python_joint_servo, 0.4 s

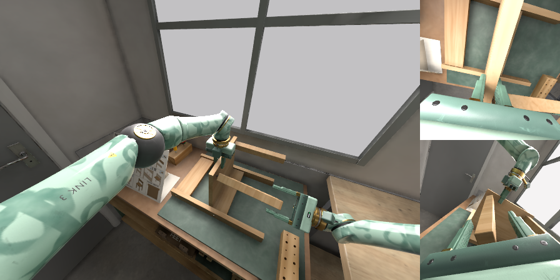R joints 72 62 -124 95 27 62 136, 415 -206 259, 41 91 0, 67 -30 68, 78. L joints 93 -10 -117 37 -94 89 -7, 562 -11 275, -1 1 -100, -41 -91 0, 20. Torso joints 451. Base. Head 3 36. Camera 120 5 734, 80 5 -59, 6 -100 0
right.servo_j([1.252, 1.083, -2.164, 1.661, 0.475, 1.079, 2.369])
right.gripper.move(0.078)
left.servo_j([1.625, -0.177, -2.048, 0.639, -1.632, 1.554, -0.117])
left.gripper.move(0.020)
torso.move(0.451)
base.move(0.000, 0.000, 0.000)
head.move(0.059, 0.635)

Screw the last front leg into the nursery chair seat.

right.servo_j([1.174, 1.035, -2.128, 1.581, 0.455, 1.188, 2.284])
left.servo_j([1.625, -0.178, -2.046, 0.638, -1.630, 1.554, -0.122])
left.gripper.move(0.000)
